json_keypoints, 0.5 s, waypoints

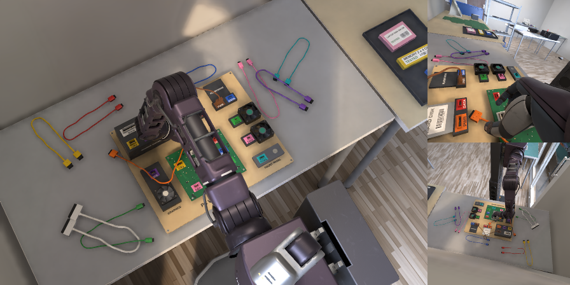R 25 -550 103, -21 -35 -91, -83 56 -3, 20, tips 13 17 105, 13 62 105, 5 36 63, -8 34 55, -18 33 50. Base. Camera 294 87 1583, -20 -35 -92, -90 43 3
{"arm": {"points": [50.7, -507.9, 212.7, 41.8, -561.5, 103.9, 9.0, -539.4, 102.9], "thumb": [12.8, 16.9, 104.7], "index": [13.0, 61.7, 105.4], "middle": [5.5, 36.5, 62.7], "ring": [-8.5, 33.9, 55.2], "little": [-18.0, 32.8, 49.8]}, "base": [0.0, 0.0, 0.000]}

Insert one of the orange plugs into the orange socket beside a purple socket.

{"arm": {"points": [31.8, -509.9, 172.4, 21.6, -563.6, 63.7, -11.1, -541.3, 63.0], "thumb": [12.7, 17.0, 104.7], "index": [13.0, 61.5, 105.4], "middle": [5.5, 36.5, 62.8], "ring": [-8.6, 33.9, 55.1], "little": [-17.6, 32.9, 49.5]}, "base": [0.4, 0.3, 0.001]}
